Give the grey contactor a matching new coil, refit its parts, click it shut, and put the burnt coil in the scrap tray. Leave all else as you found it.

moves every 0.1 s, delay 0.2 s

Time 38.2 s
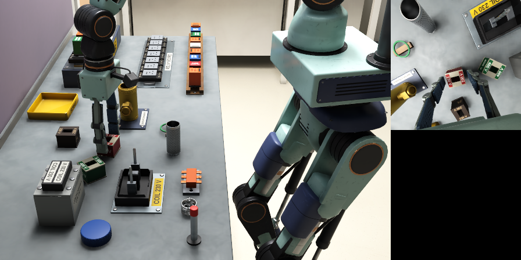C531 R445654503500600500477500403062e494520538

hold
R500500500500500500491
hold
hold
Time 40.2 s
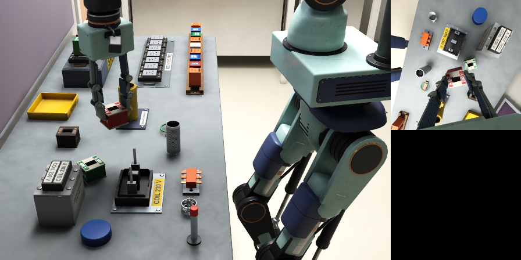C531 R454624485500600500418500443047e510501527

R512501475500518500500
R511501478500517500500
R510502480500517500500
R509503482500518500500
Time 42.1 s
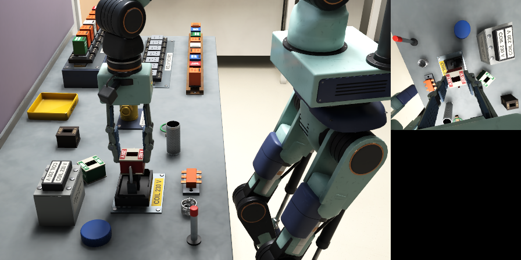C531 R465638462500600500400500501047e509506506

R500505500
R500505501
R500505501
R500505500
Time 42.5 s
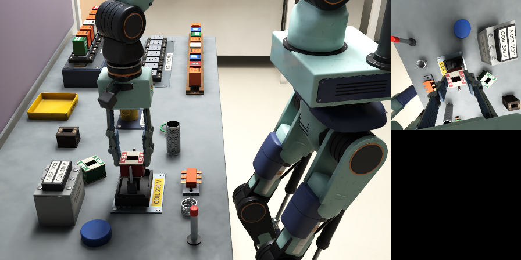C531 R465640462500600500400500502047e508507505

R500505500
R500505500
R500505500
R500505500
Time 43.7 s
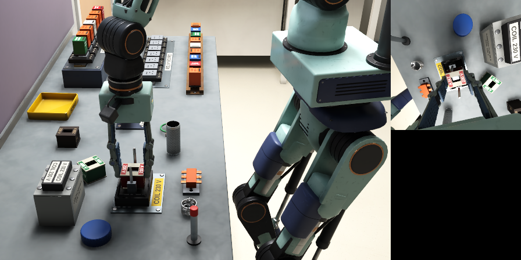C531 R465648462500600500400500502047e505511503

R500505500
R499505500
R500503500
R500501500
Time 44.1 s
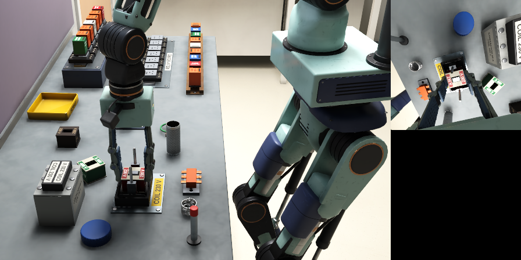C531 R465650462500600500400500502047e504513502

hold
hold
R500500500500500501517
hold
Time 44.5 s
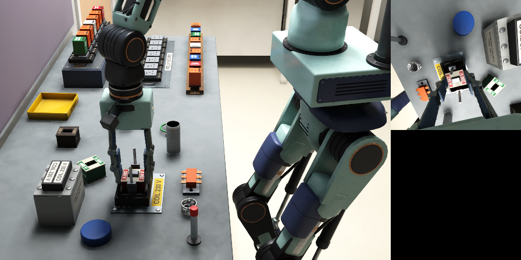C531 R465651462500600500400500502047e504513502

R500499500
R500497501
R500491501
R500483500
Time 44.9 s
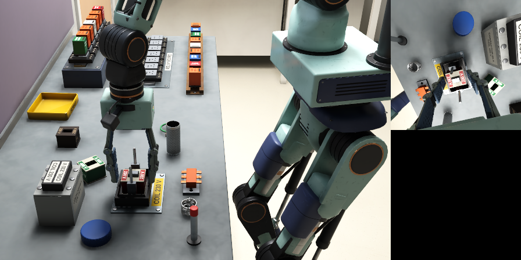C531 R465651462500600500400500502064e504513501

R500470499
R503462498500500499490
R518465490
R534476482
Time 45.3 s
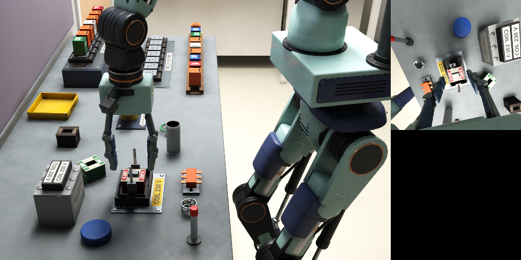C531 R465638462500600500400500502064e509506505

R546488476
R547500476
R542516479500500500500
R536528482
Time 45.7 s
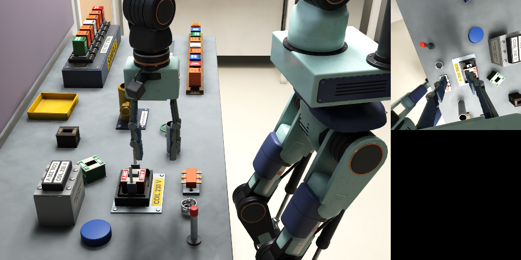C531 R481632454500600500400500502054e517500503

R523533489
R511532494
R503524498
R500514499
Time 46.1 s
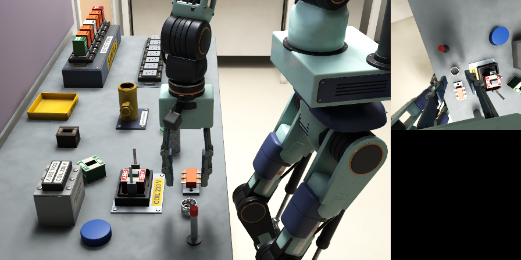C531 R494644447500600500400500502054e520502494

R500506500
hold
hold
hold
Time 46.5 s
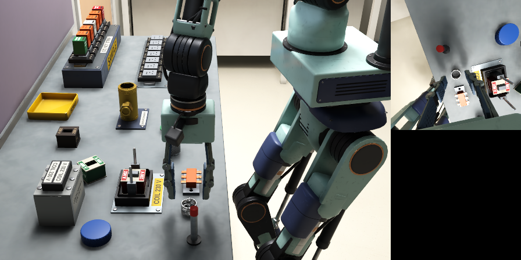C531 R494650447500600500400500502054e517507490

hold
R500506500
R499512501
R499517500
R500519500
R501516500
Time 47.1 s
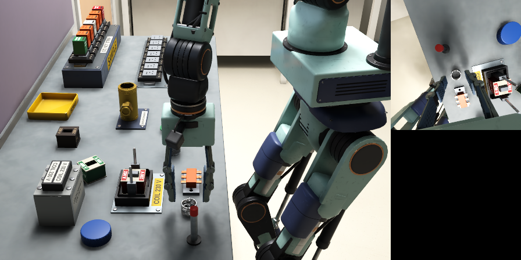C531 R494652447500600500400500502054e516508488

R500509500
R500503500
hold
hold
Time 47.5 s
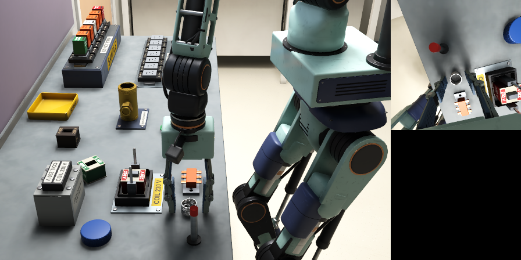C531 R494659447500600500400500502054e514512485

R500500500500500500473
hold
hold
hold
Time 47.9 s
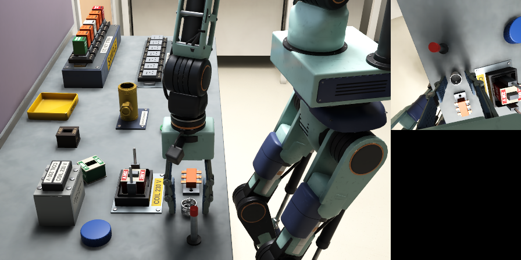C531 R494659447500600500400500502045e514512485

hold
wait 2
R500500500500500500494
hold
hold
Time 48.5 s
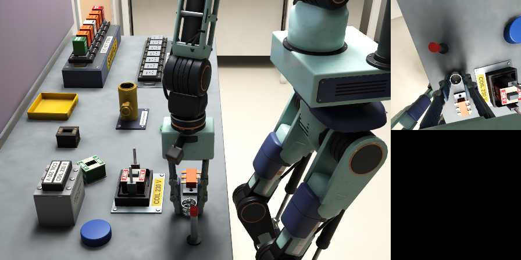C531 R494659447500600500400500502031e514512485

hold
hold
R500493500
R499485500
R499472501
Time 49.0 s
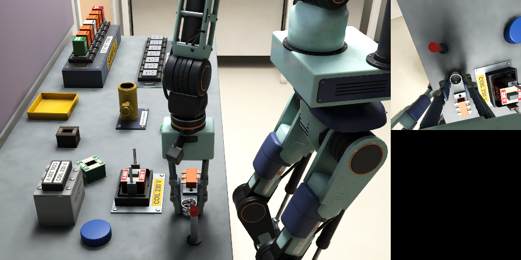C531 R494659447500600500400500502031e515512486

R498462502
R493455504
R486454506
R476461511
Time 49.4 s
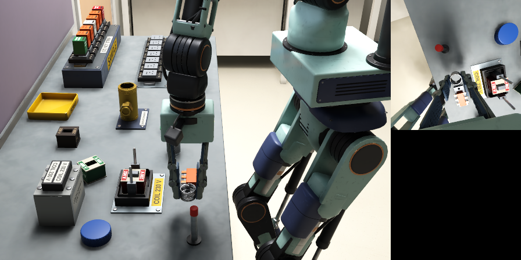C531 R493647447500600500400500502031e518505491

R467472517
R460486521
R458498522500499500500
R460510521
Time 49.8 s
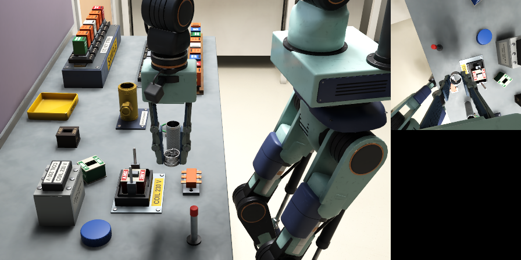C531 R484630452500600500400500502031e520498502

R466520518
R480525510
R493526503
R500520500
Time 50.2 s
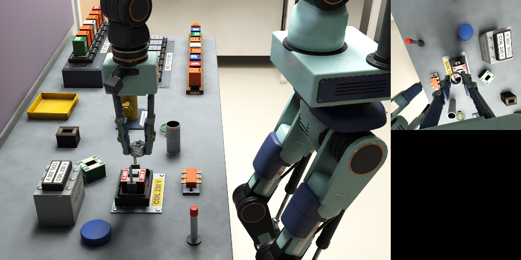C531 R467634461501600500400501501031e511503507

R501512500
R500504500
R500501500
hold
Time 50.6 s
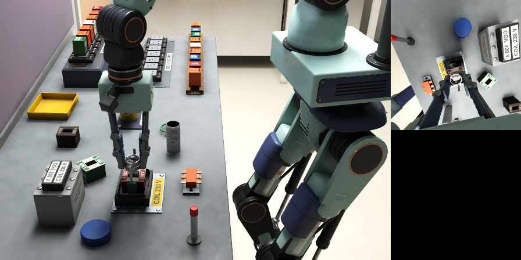C531 R465642462500600500400500501031e507508505

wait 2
R500501500
R500503501
R500505501
R500505500
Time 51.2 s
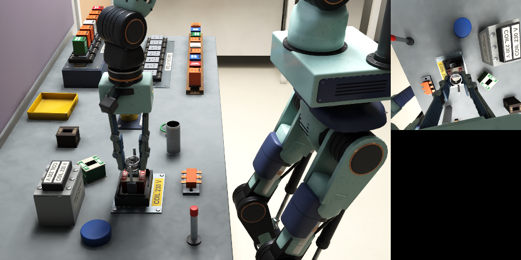C531 R465643462500600500400500501031e507508504

R500505499
R500505500
R500505500
R500505500
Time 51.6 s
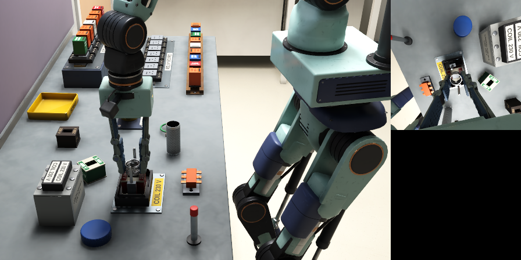C531 R465645462500600500400500501031e506509504

R500503500
hold
R501501500
hold
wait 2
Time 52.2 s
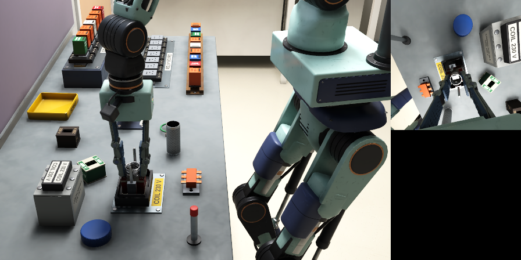C531 R465647462500600500400500501031e505510503

R500500500500500500519
hold
R500499500
R500497500
R500492500
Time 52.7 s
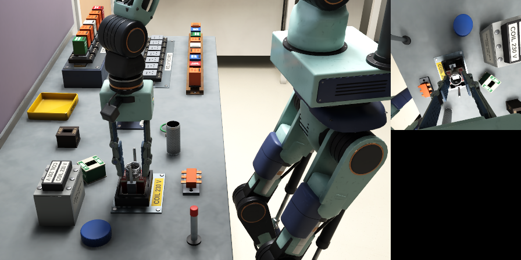C531 R465647462500600500400500501044e505510503

R500485500
R503474501
R509467502500500500514
R525473507
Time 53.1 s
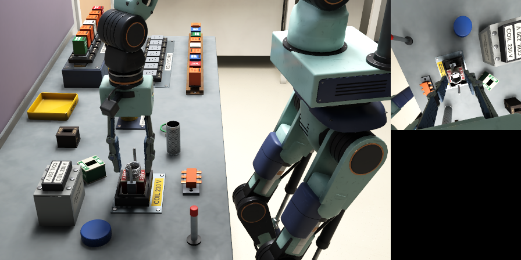C531 R465643462500600500400500501050e507508504

R541484510
R548496513
R547505513501500499500
R539519511
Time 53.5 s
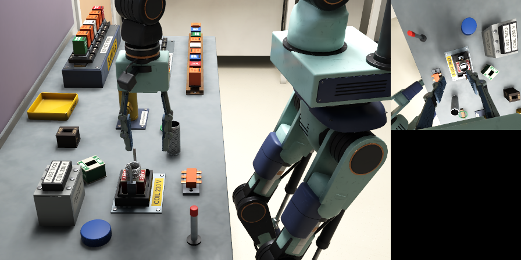C531 R478632466499600500400499501064e521496509

R530530508
R518532505
R508528502
R503521500
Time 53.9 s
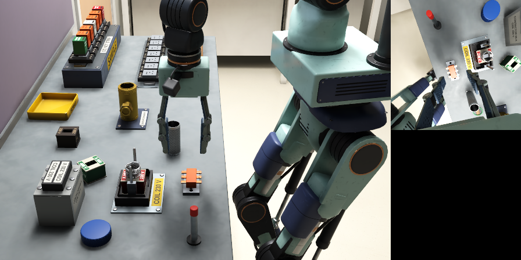C531 R493640470499600500400499501064e522495506

R500513500
hold
hold
R500500500
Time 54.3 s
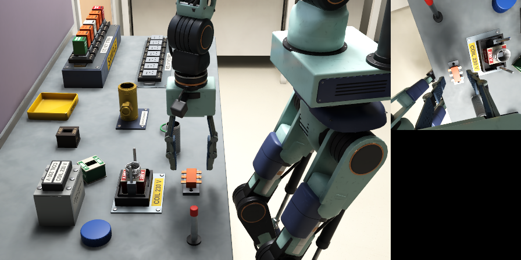C531 R495649470500600500400500501064e518500501

hold
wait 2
R500506500
R500512500
R500517500
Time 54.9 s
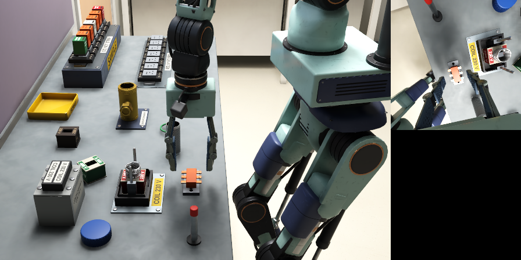C531 R495649470500600500400500501064e518500501

R500519500
R500515500
R500509500
R500504500
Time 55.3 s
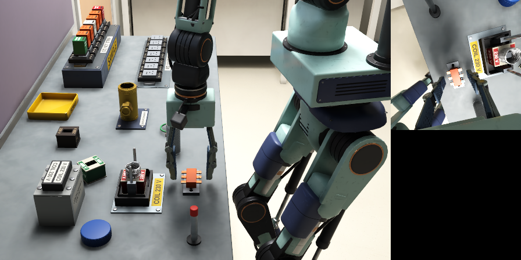C531 R495656470500600500400500501064e514505497

hold
hold
R500499500500500500473
hold
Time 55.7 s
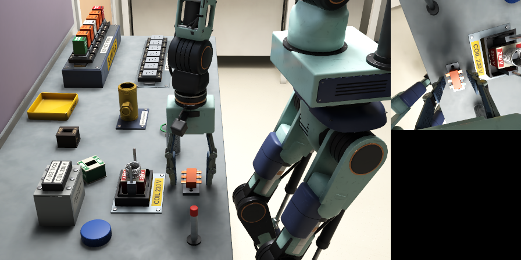C531 R495659470500600500400500501064e513507495

R500500500
hold
hold
hold
